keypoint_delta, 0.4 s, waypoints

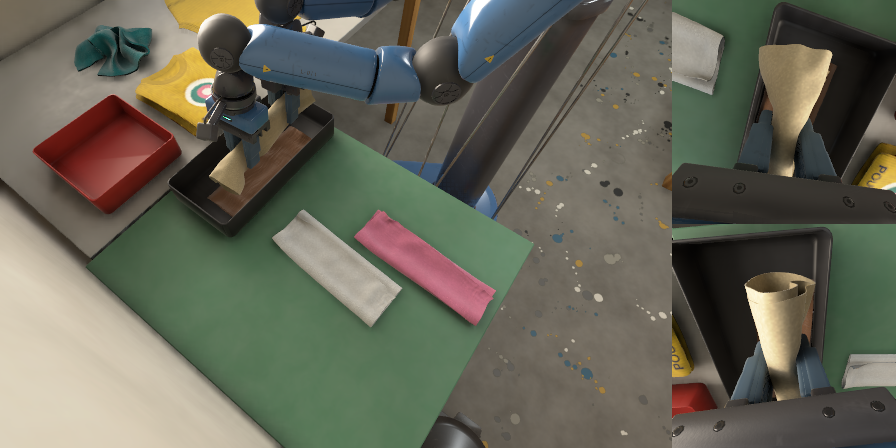R -98 584 566, -6 99 -10, 86 0 -51, 27. L -165 585 455, -6 99 -11, -86 0 51, 26. Base. Camera 1503, 1 88 47, 100 -1 0

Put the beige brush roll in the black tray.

R487502505503500502491500500 L476502512502500503490500501 B500500500
